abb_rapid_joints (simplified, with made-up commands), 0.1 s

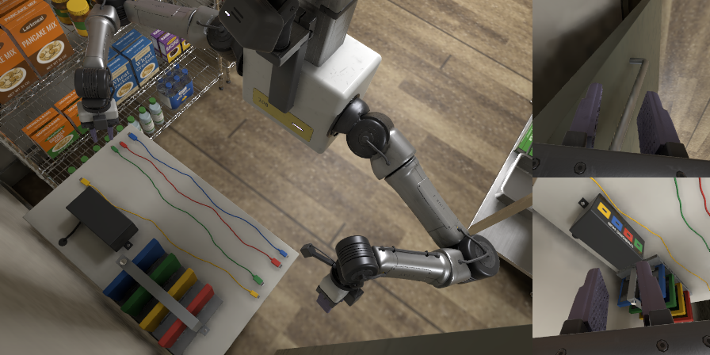R joints 61 78 -56 126 -101 82 -14, 438 -369 302, 29 8 -95, -83 51 -21, 31. L joints 39 75 -23 133 73 -103 -58, 400 394 346, 32 12 -94, -92 26 -28, 38. Torso joints 454. Base. Camera 629 298 1267, -37 -21 -91, -63 78 7
T_ROB_R: MoveAbsJ [60.7,77.5,-56.3,125.6,-100.8,82.3,-13.8], v10, fine, tool0;
T_ROB_R: g_MoveTo 30.7;
T_ROB_L: MoveAbsJ [38.6,75.0,-22.9,133.3,73.3,-102.9,-58.2], v10, fine, tool0;
T_ROB_L: g_MoveTo 37.6;
Set_torso [454.4];
Set_base [0.0,0.0,0.0];

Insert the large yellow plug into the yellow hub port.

T_ROB_R: MoveAbsJ [57.5,76.1,-59.6,120.3,-104.6,79.7,-26.5], v300, fine, tool0;
T_ROB_R: g_MoveTo 28.2;
T_ROB_L: MoveAbsJ [43.2,70.2,-32.5,132.2,68.1,-105.1,-32.3], v400, fine, tool0;
T_ROB_L: g_MoveTo 26.0;
Set_torso [451.9];
Set_base [-0.2,0.0,0.0];
